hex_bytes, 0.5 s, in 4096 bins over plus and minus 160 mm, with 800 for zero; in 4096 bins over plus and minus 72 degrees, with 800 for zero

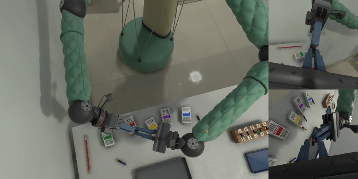R -15 746 88, 79 57 -22, 55 -82 -14, 22. L 18 756 79, -95 20 26, 26 2 96, 8. Camera 923, 0 95 32, 100 0 0

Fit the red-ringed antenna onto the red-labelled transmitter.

8037FC805800800800FFF8087FE7F57FD8067FFCD9
